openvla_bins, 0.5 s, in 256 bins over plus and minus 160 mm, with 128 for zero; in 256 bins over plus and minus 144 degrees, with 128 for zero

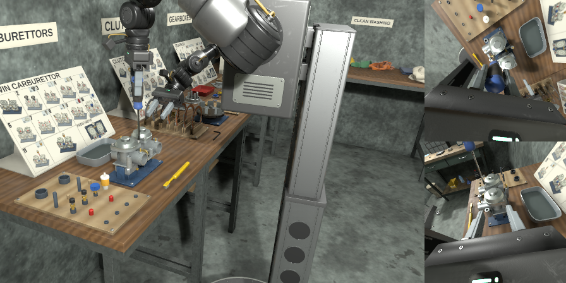R -199 -98 1251, -36 70 -61, -93 -20 32, 48. L -227 -154 1043, -10 92 38, -42 -39 82, 33. Base. Camera 1428, 6 -92 -40

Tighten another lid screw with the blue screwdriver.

128 128 128 128 128 128 110 131 128 126 131 78 106 0 128 128 128
